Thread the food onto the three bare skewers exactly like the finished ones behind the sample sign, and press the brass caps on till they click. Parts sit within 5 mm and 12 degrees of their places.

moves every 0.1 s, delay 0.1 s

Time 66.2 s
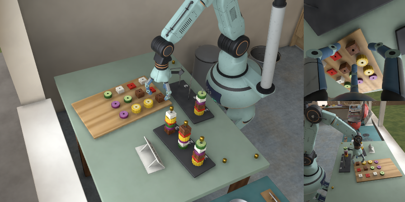C543 R513747530500600500454500411074t500455646i539523646m461522646e570633570

R501519501t500512500i490494500m510494500
R500516500t500512500i490494500m510494500
R500508500t500512500i490494500m510494500
Rt500511500i490494500m510495500
Rt500502499i498499499m502499499
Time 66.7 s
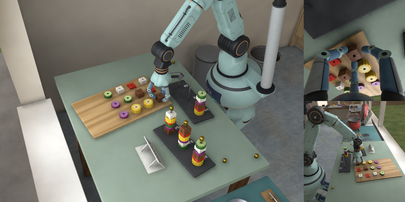C543 R513753531500600500454500411039t500474647i524514646m476514647e568635568

Rt500504498i495497498m506495497
Rt500508496i492495495m511491494
Rt500509496i490494495m512491494
Rt500510497i492496497m511492496
R500497500t500508498i495498499m508493497
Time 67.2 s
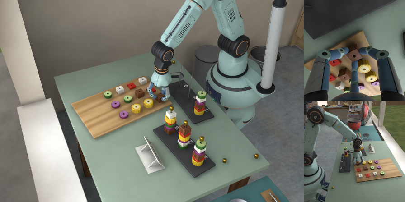C543 R513753531500600500454500411033t500475646i519511645m478514646e568635568

R500494500
R500489500
R501484501t500507497
R505474505
R510465509501501500500
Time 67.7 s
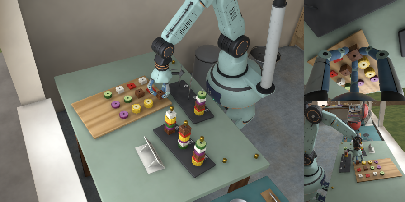C543 R513747531500600500454500411033t500476646i519512645m478514646e570633570

R514460513501503500500
R517459516500503499500t500508497i493496497m509491496
R519459517500503499500t500509496i492495496m511490495
R520459518500503499500t500510496i490494495m512490494
R522462520500504499500i491494496
